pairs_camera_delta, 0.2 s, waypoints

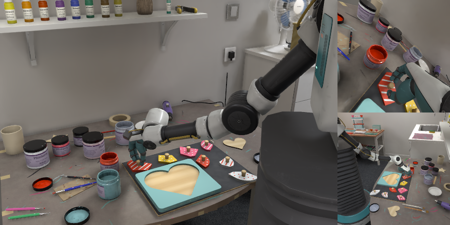R -113 179 1188, 0 92 40, -59 -32 74, 25, tips 15 27 124, 23 67 125, 7 66 125, -10 40 66, -22 40 59. Base. Camera 675, -1 -92 -40

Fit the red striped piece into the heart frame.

position x=+0 y=+1 z=+0 rotation rx=+0.0 ry=+0.0 rz=+0.1 grip=+1 thumb thumb_x=+0 thumb_y=+1 thumb_z=+0 index index_x=+0 index_y=-1 index_z=+0 middle middle_x=+0 middle_y=-1 middle_z=+0 ring ring_x=+0 ring_y=+0 ring_z=+0 little little_x=+0 little_y=+0 little_z=+0 | base forward=+0 left=+0 turn_left=+0.0
